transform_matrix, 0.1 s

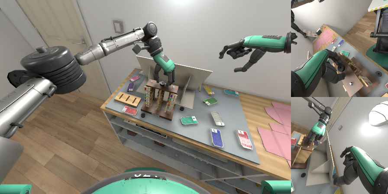R 470 -339 340, 28 22 -93, 72 60 35, 41, tips 15 9 117, 15 86 118, 6 44 75, -10 40 66, -22 39 59. L 483 -85 230, 0 1 -100, 55 83 1, 33, tips 15 -23 124, 23 -71 125, 6 -71 125, -10 -41 64, -21 -39 58. Base. Head 0 45. Camera 101 0 540, 67 0 -74, 0 -100 0
right matrix: -0.639 0.718 0.276 0.470 0.769 0.599 0.224 -0.339 -0.004 0.355 -0.935 0.340; gripper: 0.041; thumb: 0.015 0.009 0.117; index: 0.015 0.086 0.118; middle: 0.006 0.044 0.075; ring: -0.010 0.040 0.066; little: -0.022 0.039 0.059
left matrix: -0.835 0.551 0.000 0.483 0.551 0.835 0.013 -0.085 0.007 0.011 -1.000 0.230; gripper: 0.033; thumb: 0.015 -0.023 0.124; index: 0.023 -0.071 0.125; middle: 0.006 -0.071 0.125; ring: -0.010 -0.041 0.064; little: -0.021 -0.039 0.058
base: 0.000 0.000 0.000
head: 0.001 0.785

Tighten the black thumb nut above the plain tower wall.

right matrix: -0.639 0.718 0.276 0.469 0.769 0.599 0.223 -0.339 -0.005 0.355 -0.935 0.340; thumb: 0.015 0.008 0.117; little: -0.021 0.040 0.058
left matrix: -0.993 0.121 0.005 0.483 0.121 0.993 0.005 -0.085 -0.004 0.005 -1.000 0.231; thumb: 0.015 -0.023 0.125; index: 0.024 -0.072 0.126; ring: -0.010 -0.041 0.065; little: -0.021 -0.039 0.060
